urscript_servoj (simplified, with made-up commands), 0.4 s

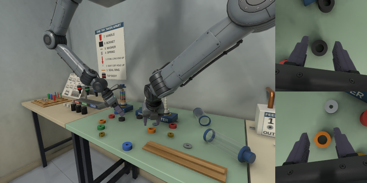R joints -6 32 -82 91 26 -31 -156, 162 -52 852, 40 34 -85, 64 -77 0, 52. L joints -15 46 -64 95 13 -20 -154, 185 176 852, 40 -34 -85, -64 -77 0, 52. Torso joints 701. Base. Camera -367 -381 1130, 78 60 -19, 60 -80 -4
right: servoj([-0.1023, 0.5658, -1.4239, 1.5946, 0.4566, -0.5406, -2.7276])
right: rq_move(115)
left: servoj([-0.2536, 0.7968, -1.1142, 1.6609, 0.2245, -0.3479, -2.6915])
left: rq_move(114)
set_torso([0.701])
set_base([0.000, 0.000, 0.0000])

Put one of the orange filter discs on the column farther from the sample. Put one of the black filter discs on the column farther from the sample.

right: servoj([-0.0928, 0.5081, -1.4238, 1.4571, 0.4368, -0.4659, -2.6928])
right: rq_move(223)
left: servoj([-0.2266, 0.7257, -1.1255, 1.5266, 0.2200, -0.2898, -2.6950])
left: rq_move(223)
set_base([0.000, 0.000, 0.0001])
